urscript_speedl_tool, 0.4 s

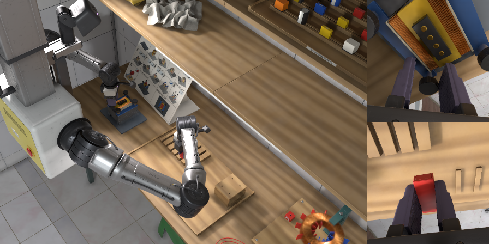R 55 1401 1082, 1 100 0, 66 -1 -75, 20. L -284 1435 1415, 0 100 0, -9 0 -100, 32. Base. Camera 1544, 3 74 67, 100 -3 0

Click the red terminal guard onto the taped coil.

speedl(in_tool([-0.024, -0.232, -0.011, 0.01, 0.01, 0.02]), a=5) # right
rq_move(252) # right
speedl(in_tool([-0.079, 0.045, -0.001, 0.00, 0.00, 0.00]), a=5) # left
rq_move(168) # left
set_base([0.000, 0.000, 0.000])
